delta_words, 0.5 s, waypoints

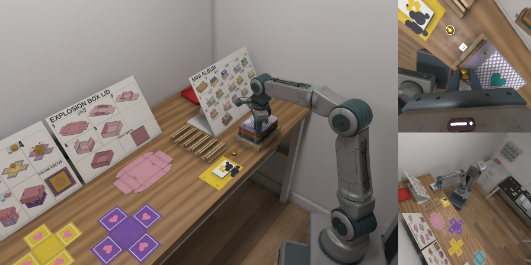R 210 825 1007, 0 100 0, -9 0 100, 22. Base. Camera 924, -3 63 77, 100 5 0

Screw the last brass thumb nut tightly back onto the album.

R left 1 up 7 tipaway 0 open 14 B500500500
